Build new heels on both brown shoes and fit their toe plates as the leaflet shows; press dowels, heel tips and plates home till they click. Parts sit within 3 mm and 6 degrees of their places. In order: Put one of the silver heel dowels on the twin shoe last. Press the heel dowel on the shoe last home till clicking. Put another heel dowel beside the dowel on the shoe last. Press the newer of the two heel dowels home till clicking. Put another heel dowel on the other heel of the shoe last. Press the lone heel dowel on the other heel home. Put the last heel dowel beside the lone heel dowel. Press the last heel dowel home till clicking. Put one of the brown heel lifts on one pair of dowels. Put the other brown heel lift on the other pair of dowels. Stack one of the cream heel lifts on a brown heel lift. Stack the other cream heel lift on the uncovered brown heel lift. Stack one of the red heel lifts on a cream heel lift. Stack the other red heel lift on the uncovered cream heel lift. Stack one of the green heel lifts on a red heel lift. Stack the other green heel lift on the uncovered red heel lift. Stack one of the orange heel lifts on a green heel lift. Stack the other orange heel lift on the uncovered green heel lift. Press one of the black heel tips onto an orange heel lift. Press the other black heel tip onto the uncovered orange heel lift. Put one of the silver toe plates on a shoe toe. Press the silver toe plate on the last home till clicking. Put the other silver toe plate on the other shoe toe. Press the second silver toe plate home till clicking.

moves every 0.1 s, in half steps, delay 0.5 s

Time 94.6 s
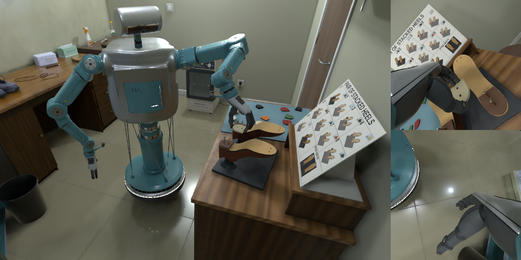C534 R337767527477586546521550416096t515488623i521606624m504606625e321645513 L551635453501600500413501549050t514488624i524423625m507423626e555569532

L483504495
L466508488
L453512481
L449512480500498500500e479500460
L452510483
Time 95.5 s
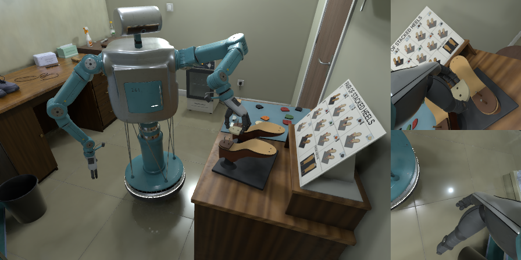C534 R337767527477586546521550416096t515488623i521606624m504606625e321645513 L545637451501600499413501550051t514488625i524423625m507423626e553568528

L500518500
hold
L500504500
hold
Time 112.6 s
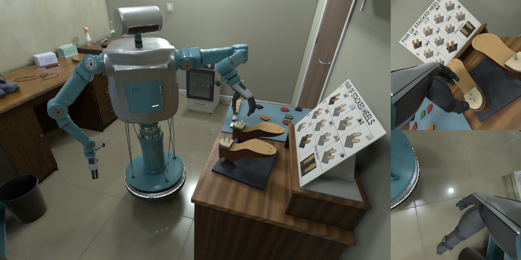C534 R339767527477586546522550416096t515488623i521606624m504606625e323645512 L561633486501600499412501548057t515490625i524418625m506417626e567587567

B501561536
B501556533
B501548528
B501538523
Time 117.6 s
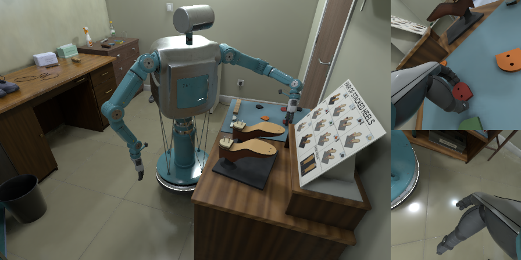C534 R409767523466586539541550424096t515488623i521606624m504606625e397645505 L646682543500600500528500596052t515488625i524422626m507421626e613622620

hold
Li500502500
L498490500t501493500i500503500m500503500
L498468500
L483450491500506500500
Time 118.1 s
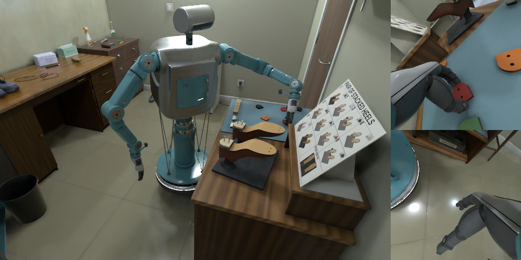C534 R409767523466586539541550424096t515488623i521606624m504606625e397645505 L646682543500600499528501596049t515489624i524426626m507425626e613622620

L456448474500514500500e512468500
L429450456500526500500
L412446449500538500500
L404442446500546500500
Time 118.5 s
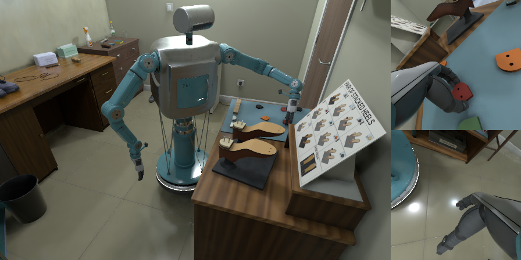C534 R409767523466586539541550424096t515488623i521606624m504606625e397645505 L646682543500600500528500596048t515487624i524425625m506424625e613622621

L403440444500552502500
L401440441500558502500
L401440441500564502500
L403440442500566502500
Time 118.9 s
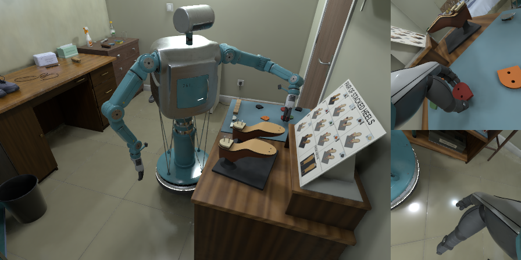C534 R409766523466586539541550424096t515488623i521606624m504606625e397645505 L637672538500600500538500593047t515487624i524425625m506424626e615616621

L403440442500566500500
L401440441500568500500
L401440443500568500500e488488368
L401442441500566502500e490456378
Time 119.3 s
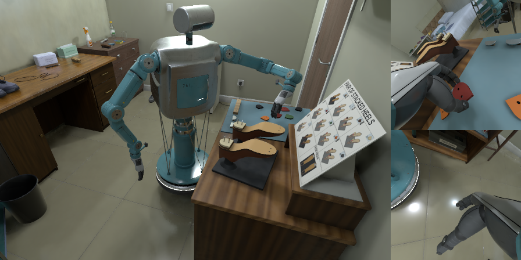C534 R409766523466586539541550424096t515488623i521606624m504606625e397645505 L617660527500600500568500573047t515487624i524425625m506424626e618619610

L399448441500564502500t499494500m500503499e487436384
L395458440500562502500e476432386
L393472438500558500500e460438387
L392482437498552500500e441450390
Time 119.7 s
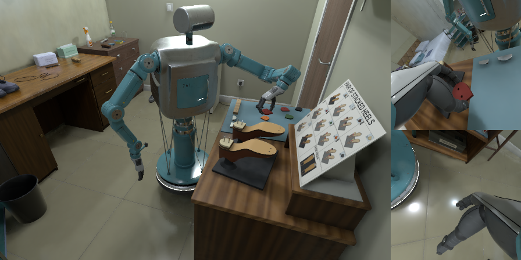C534 R409766523466586539541550424096t515488623i521606624m504606625e397645505 L597648515500600500594500533047t515487624i524425625m506424626e617625584

L390488437498546500500e426458395
L402492445500536502500e428462414
L430492459500522502500e444472441
L460494476498512500500
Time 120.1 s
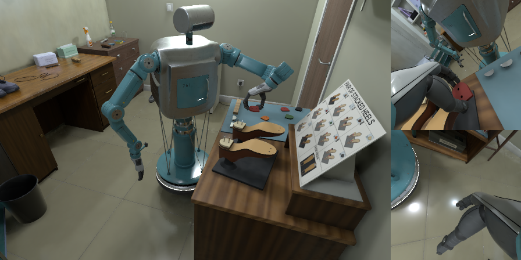C534 R409767523466586539541550424096t515488623i521606624m504606625e397645505 L576637503500600500599500486047t515487625i524425625m506424626e613614559

L483496491498504500500
hold
hold
hold
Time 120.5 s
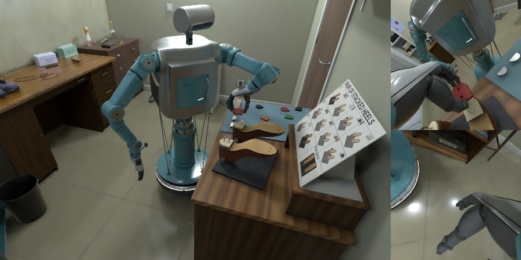C534 R409767523466586539541550424096t515488623i521606624m504606625e397645505 L553634490500600501589500454047t514487625i524425625m506424625e599604538

hold
hold
hold
L521512498
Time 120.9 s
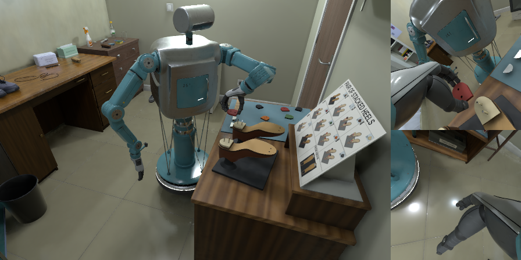C534 R409767523466586539541550424096t515488623i521606624m504606625e397645505 L548633487500600500586500450047t514487625i524425625m506424625e594602533

L540522493
L548526493500498500500
L542524493t501493499
L525522496
L510520500
L500518500
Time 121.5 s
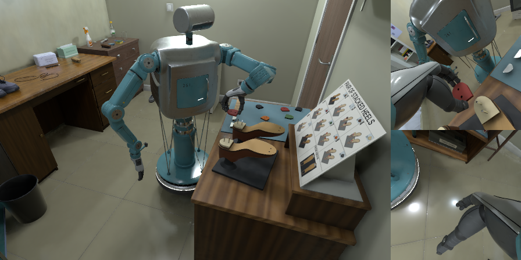C534 R409767523466586539541550424096t515488623i521606624m504606625e397645505 L550634487500600500587500450047t514487625i524425625m506424625e595603534

L500518500
hold
L500504500
hold
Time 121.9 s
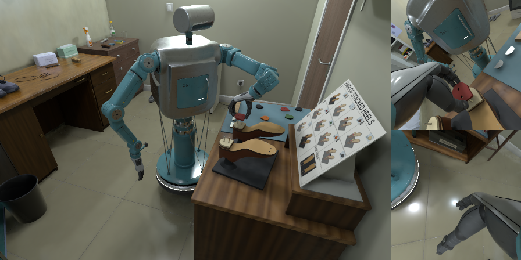C534 R409766523466586539541550424096t515488623i521606624m504606625e397645505 L558639486500600500587501451047t515487624i524425625m506424625e597605536

hold
hold
L500510500
L500520500
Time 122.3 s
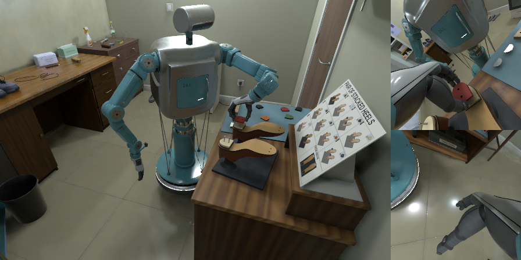C534 R409767523466586539541550424096t515488623i521606624m504606625e397645505 L558642486500600500587500451047t515487624i524425625m506424625e597607536

L500526500
L500526500
L500518500
L500508500t501495500
L500502500t500498500i500501500m500501500
Lt500501500i500499500m500499500
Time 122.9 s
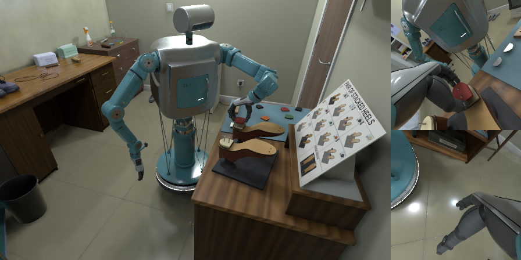C534 R409767523466586539541550424096t515488623i521606624m504606625e397645505 L558644486500600500587500451047t515487624i524425625m506424625e597608536

Lt500501500i500498500m500498500
Lt500502500i500498500m500498500
Lt500502500i500497500m500497500
Lt500503500i500496500m500496500
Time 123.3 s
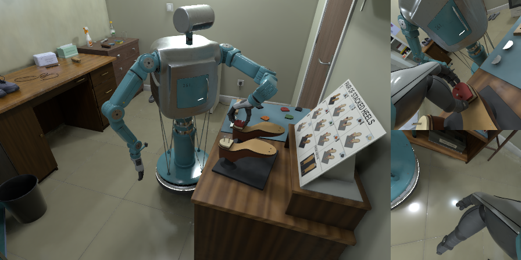C534 R409766523466586539541550424096t515488623i521606624m504606625e397645505 L558648486500600500587500451047t515487624i524425625m506424625e596609537

Lt500501500i500496500m500496500
Lt500499500i500497500
hold
hold
